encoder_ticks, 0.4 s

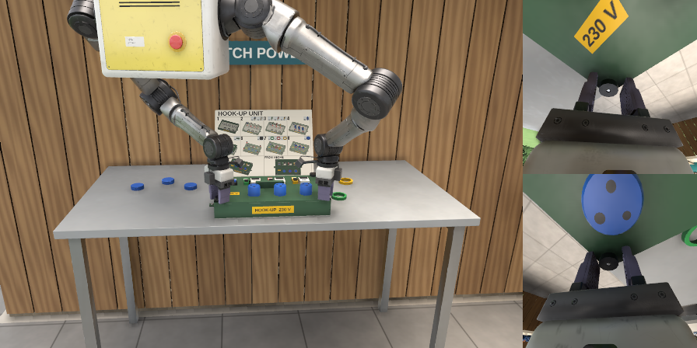R joints -19 61 -29 105 43 -56 132, 232 -434 76, 0 0 -100, 98 -17 0, 38. L joints 47 -7 -127 95 41 -72 -93, 139 -91 77, 0 0 -100, -62 -78 0, 38. Torso joints 603. Base. Camera -1127 -470 614, 93 17 -33, 19 -98 0
1831,2744,1716,3237,2534,1406,3554,38,2580,1973,600,3133,2518,1229,989,38,603,0,0,2048

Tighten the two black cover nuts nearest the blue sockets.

1890,2784,1619,3237,2541,1443,3222,38,2499,2026,695,3133,2457,1161,1283,38,603,0,0,2048
